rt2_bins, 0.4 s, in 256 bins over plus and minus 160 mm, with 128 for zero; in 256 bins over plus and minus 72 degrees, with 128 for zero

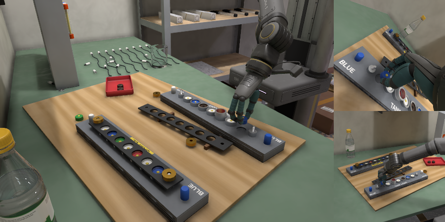R 484 344 75, 0 0 -100, 99 16 0, 18, tips 12 22 104, 18 53 106, 3 53 105. Base. Camera 909 783 411, -38 -80 -47, -90 44 -3

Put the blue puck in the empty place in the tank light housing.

0 127 128 115 128 128 128 246 129 127 128 128 128 128 128 128 128 128 128 128
